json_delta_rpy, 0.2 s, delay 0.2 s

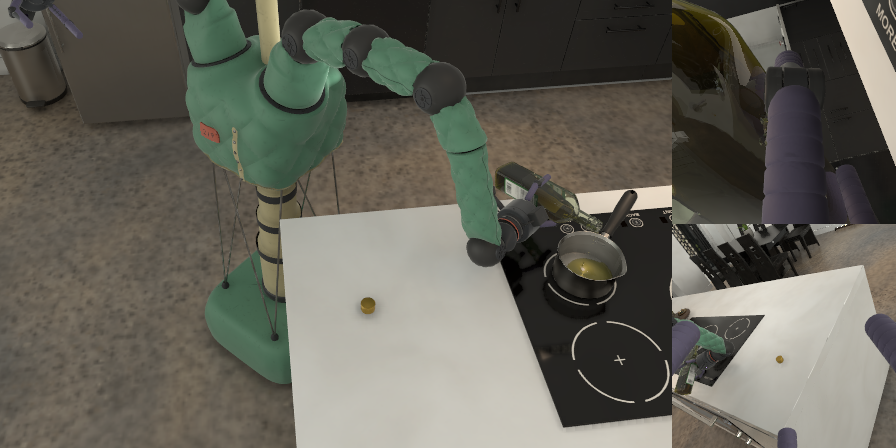R 468 -25 524, 16 97 -16, 99 -15 9, 102. L -118 758 89, -99 10 -8, 10 24 -97, 85. Camera 985 1026 1100, -53 -43 -73, -62 78 -1

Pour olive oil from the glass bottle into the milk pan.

{"left": {"position": {"x": 1.6, "y": -2.4, "z": 11.5}, "rotation": {"roll": 7.4, "pitch": -3.5, "yaw": -0.8}, "grip": 0.74}}
